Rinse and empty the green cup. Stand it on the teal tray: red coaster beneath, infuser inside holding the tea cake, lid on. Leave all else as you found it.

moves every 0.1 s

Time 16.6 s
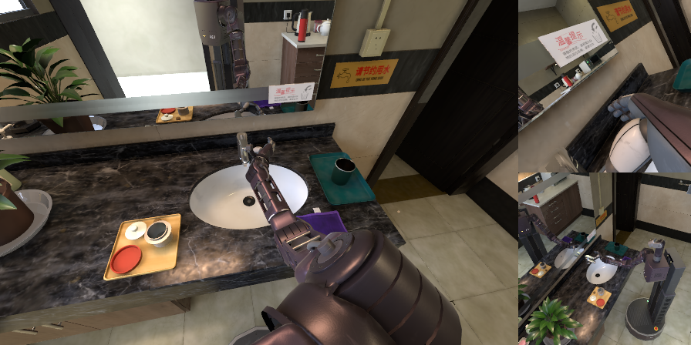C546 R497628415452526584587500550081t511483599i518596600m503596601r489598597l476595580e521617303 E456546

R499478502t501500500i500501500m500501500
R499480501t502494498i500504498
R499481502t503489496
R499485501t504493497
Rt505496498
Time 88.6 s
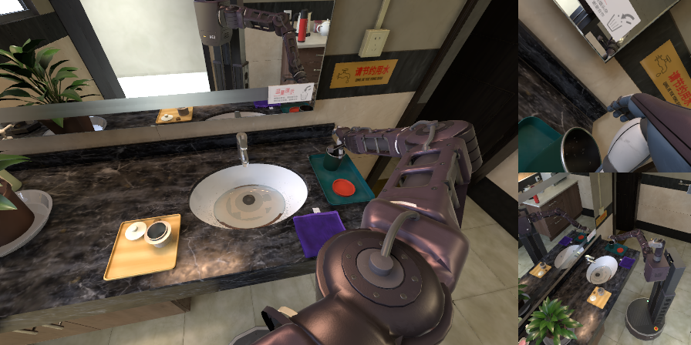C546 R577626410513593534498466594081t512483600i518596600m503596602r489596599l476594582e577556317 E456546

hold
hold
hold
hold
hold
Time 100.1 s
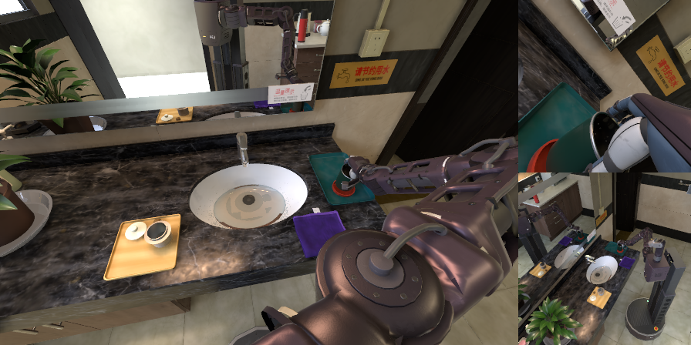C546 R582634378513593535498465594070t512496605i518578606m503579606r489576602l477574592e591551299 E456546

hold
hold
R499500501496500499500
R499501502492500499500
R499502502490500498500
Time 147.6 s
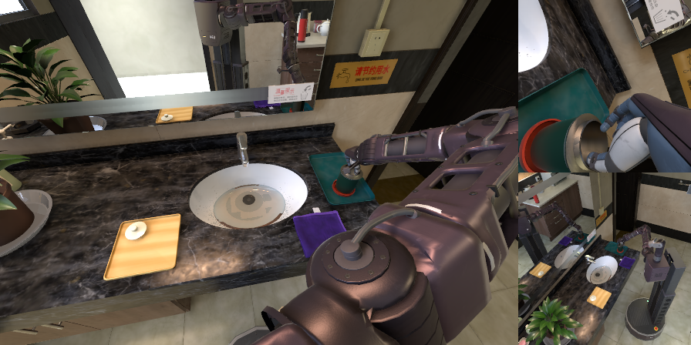C546 R583628380533594508481498598019t512517604i513560605m506536561r492534554l482534547e587543304 E456546

Rl500500501
Rl500500501
Rl501499502
hold
hold
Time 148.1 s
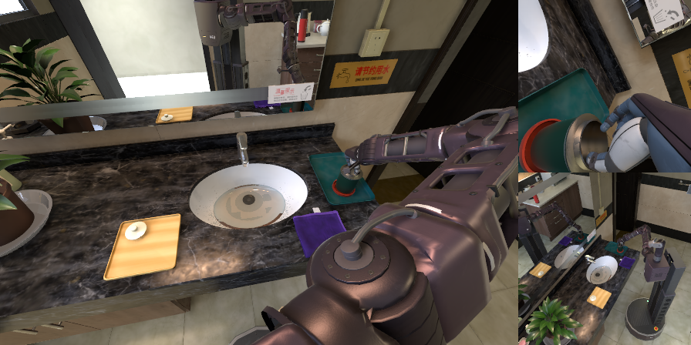C546 R583628380533594508481498598019t512517604i513561605m506536561r492534555l482533549e587543304 E456546

hold
hold
hold
hold
hold
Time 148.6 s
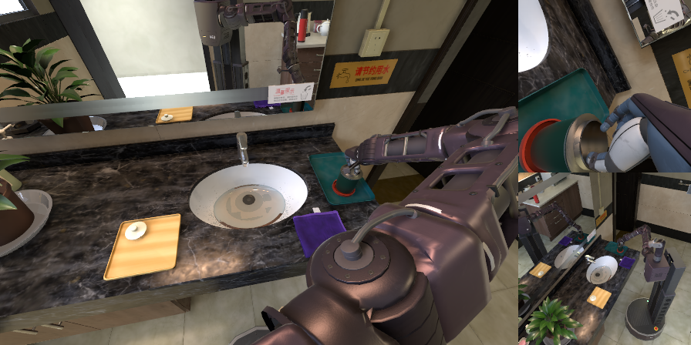C546 R583628380533594508481498598019t512517604i513561605m506536561r492534555l482533549e587543304 E456546

hold
hold
R498489499t500496500i499505500m500500501l500500501
R495478498500499500500r500500501
R481474495500496500500i500504500
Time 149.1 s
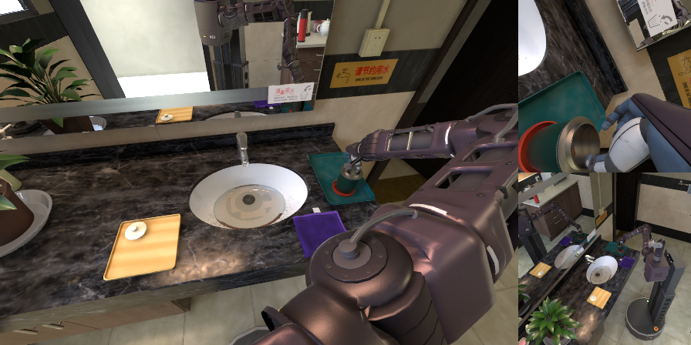C546 R582623379533594508480498598024t512514604i512565605m506536562r492534555l482533550e588540303 E456546

R464477490500492500500
R448485487500488499500
R440492485500486500500e500504501
R435495484499485500500e498509506
R436496484499485500500
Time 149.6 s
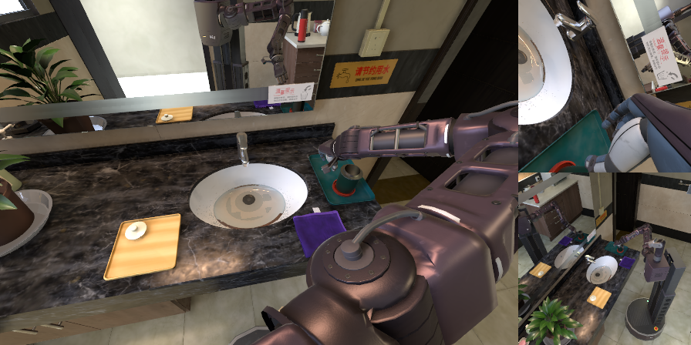C546 R554617372531594515458499591025t512514604i513566605m506536562r492534556l482533550e589539301 E456546

R435497484500484500500
R436498485500485500500
R435498485500485501500
R436499486500485501500
R435500486500484501500
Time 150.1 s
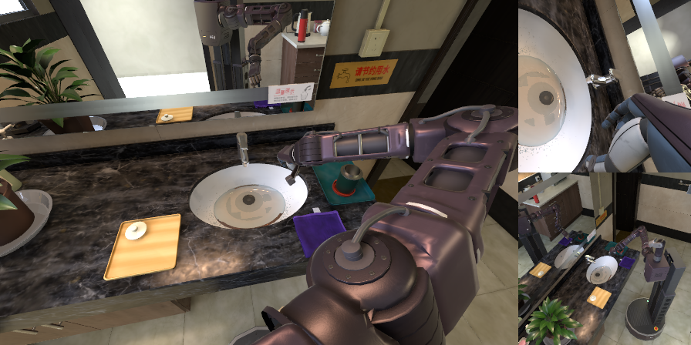C546 R524616366526594523437499578025t512514604i513566605m506536562r492534556l482533550e583546311 E456546

R435501487500484501500
R436501486501485501500
R436502486501485501500
R437503485501485501500
R436504483500485501500
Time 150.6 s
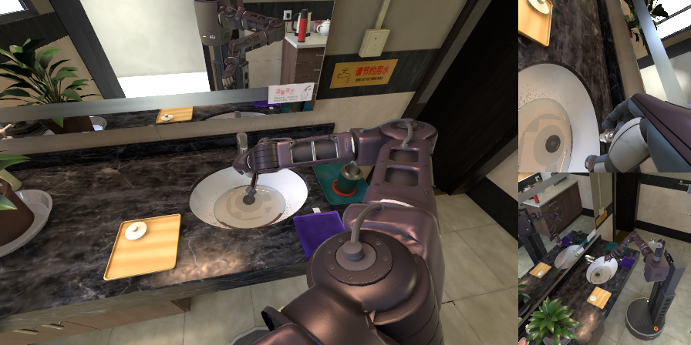C546 R487617358517594530417497556025t512514604i513566605m506536562r492534556l482533550e567560325 E456546

R438505482500485501500
R437505481500484501500e454520518
R438506480501484501500
R438506479501485501500
R438508479500485501500
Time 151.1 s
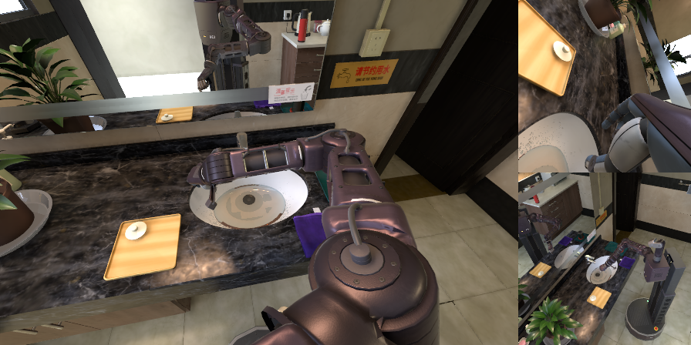C546 R455620349507594534405496531025t512514604i513566605m506536562r492534556l482533550e543572333 E456546

R438509480500485500500
R438510481500485500500
R439510482500485500500
R439510483500485500500e446505495
R439511483501485500500
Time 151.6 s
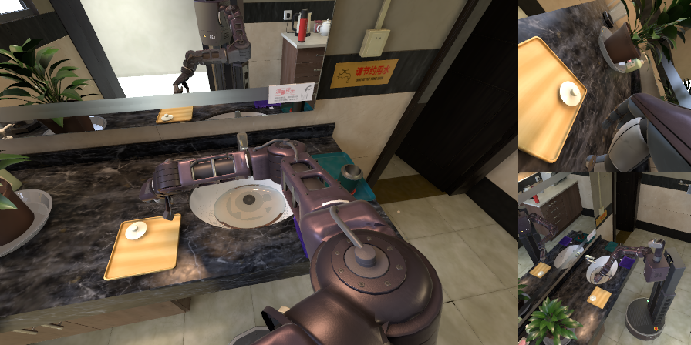C546 R422626340499594534400497504025t512514604i513566605m506536562r492534556l482533550e515578333 E456546

R439511484501485500500
R441513484500486499500
R451518487500488499500
R463523490500491500500
R479524494500495501500
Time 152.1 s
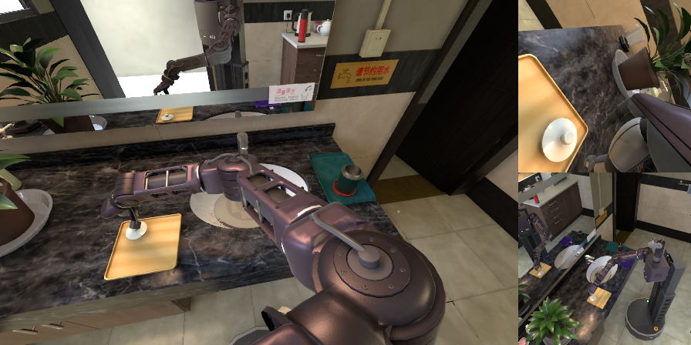C546 R397635333493594533401499483025t512514604i513566605m506536562r492534556l482533550e490580324 E456546

R493521498
R500514499
hold
hold
hold
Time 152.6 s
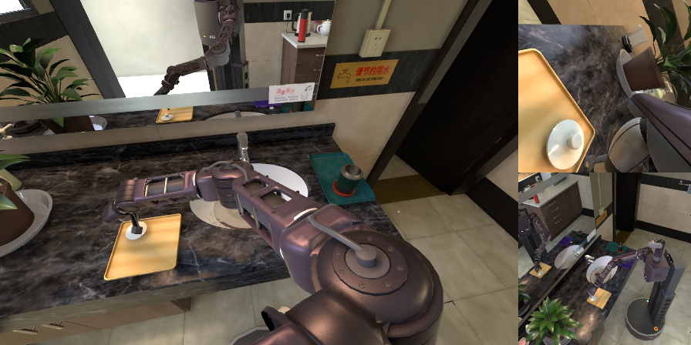C546 R396640333492594533402498482025t512514604i513566605m506536562r492534556l482533550e487583321 E456546

hold
hold
hold
R501499498
hold
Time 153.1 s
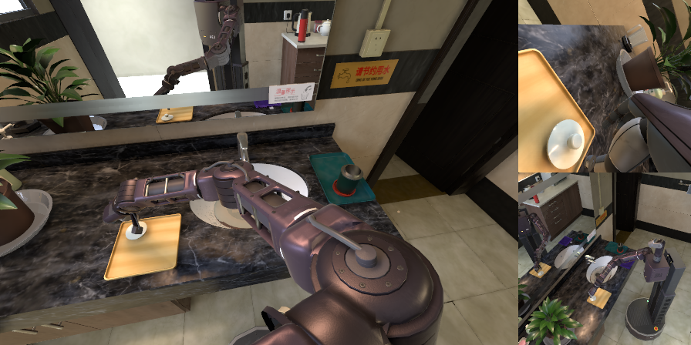C546 R396640333492594533402498482025t512514604i513566605m506536562r492534556l482533550e487583321 E456546

hold
hold
hold
hold
hold
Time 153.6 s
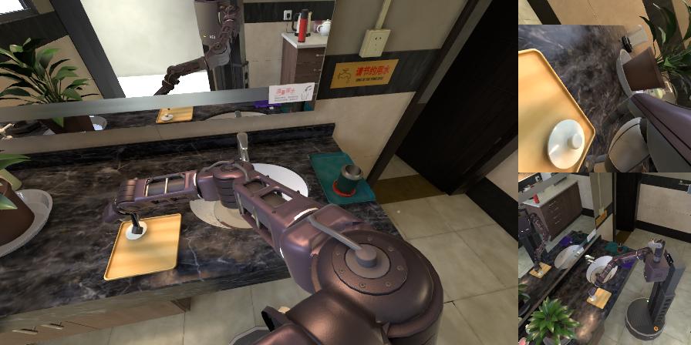C546 R397640333492594533402498482025t512514604i513566605m506536562r492534556l482533550e487583321 E456546

hold
hold
hold
hold
hold
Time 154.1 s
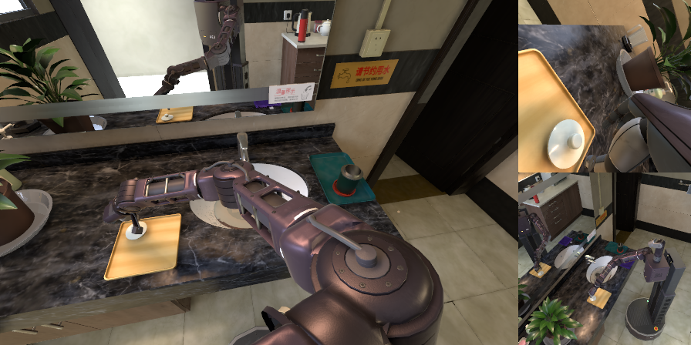C546 R396640333492594533402498482025t512514604i513566605m506536562r492534556l482533550e487583321 E456546

hold
hold
hold
hold
hold
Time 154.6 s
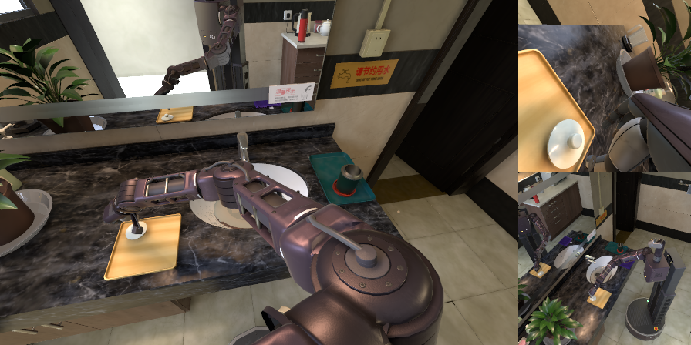C546 R396640333492594533402498482025t512514604i513566605m506536562r492534556l482533550e487583321 E456546

hold
hold
hold
hold
hold
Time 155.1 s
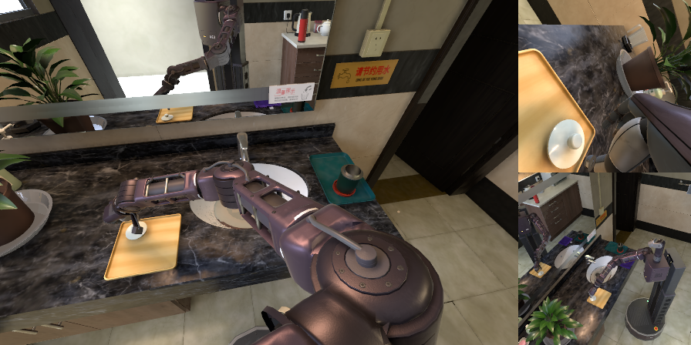C546 R396640333492594533402498482025t512514604i513566605m506536562r492534556l482533550e487583321 E456546

hold
hold
hold
hold
hold
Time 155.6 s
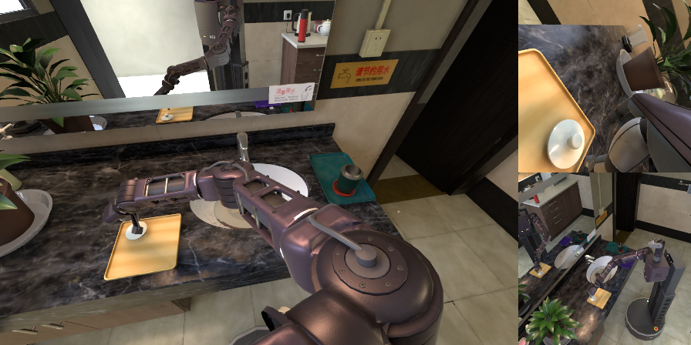C546 R396640333492594533402498482025t512514604i513566605m506536562r492534556l482533550e487583321 E456546

hold
hold
hold
hold
hold
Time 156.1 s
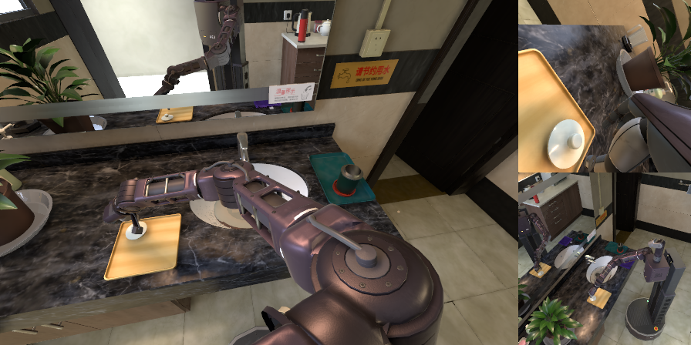C546 R396640333492594533402498482025t512514604i513566605m506536562r492534556l482533550e487583321 E456546

hold
hold
hold
hold
hold
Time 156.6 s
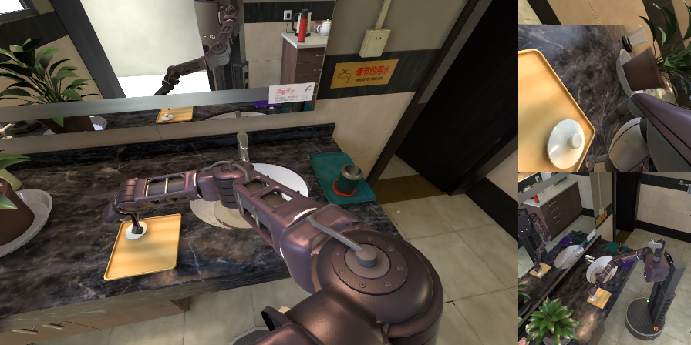C546 R396640333492594533402498482025t512514604i513566605m506536562r492534556l482533550e487583321 E456546

hold
hold
hold
hold
hold
